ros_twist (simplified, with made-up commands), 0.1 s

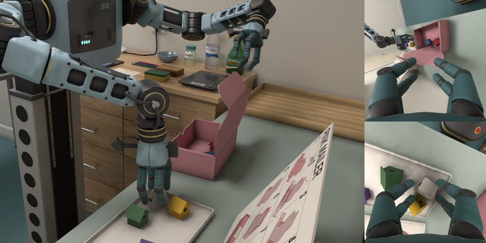R 496 -236 841, 8 3 -100, -36 93 0, 41, tips 18 -29 131, 19 29 131, -19 30 131, -19 -29 131. L 493 243 1051, 7 -76 -64, 11 65 -75, 33, tips 18 24 131, 19 -25 131, -19 -24 131, -19 24 131. Base. Camera 875 -834 1313, -44 81 -39, 87 49 5

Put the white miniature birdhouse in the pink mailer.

right_twist: {linear: {x: 0.000, y: 0.000, z: 0.000}, angular: {x: 0.00, y: 0.00, z: 0.00}}
right_gripper: {position: 0.034}
right_thumb: {thumb_x: 0.000, thumb_y: 0.016, thumb_z: -0.001}
right_index: {index_x: 0.000, index_y: 0.000, index_z: 0.000}
right_middle: {middle_x: 0.000, middle_y: -0.014, middle_z: 0.000}
right_ring: {ring_x: 0.000, ring_y: 0.014, ring_z: 0.000}
left_twist: {linear: {x: 0.000, y: 0.000, z: 0.000}, angular: {x: 0.00, y: 0.00, z: 0.00}}
left_gripper: {position: 0.033}
left_thumb: {thumb_x: 0.000, thumb_y: 0.000, thumb_z: 0.000}
left_index: {index_x: 0.000, index_y: 0.000, index_z: 0.000}
left_middle: {middle_x: 0.000, middle_y: 0.000, middle_z: 0.000}
left_ring: {ring_x: 0.000, ring_y: 0.000, ring_z: 0.000}
cmd_vel: {linear: {x: 0.000, y: 0.000}, angular: {z: 0.00}}
